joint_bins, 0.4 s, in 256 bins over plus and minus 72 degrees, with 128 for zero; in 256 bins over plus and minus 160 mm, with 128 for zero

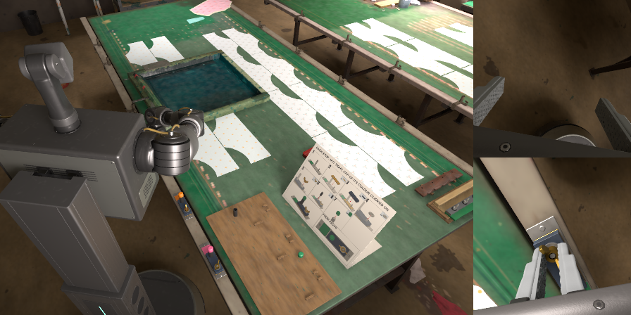R joints 64 -2 -94 59 -74 -20 127, 506 -13 815, 0 0 -100, -38 92 0, 15. L joints 56 79 -99 117 -18 -26 -71, 429 427 894, 50 -18 -85, 0 -98 21, 110. Torso joints 847. Base. Camera -552 -537 1960, 71 11 -70, 15 -99 -1

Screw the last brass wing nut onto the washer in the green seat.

125 129 135 126 125 123 153 1 128 128 128 128 128 128 128 255 128 128 128 128
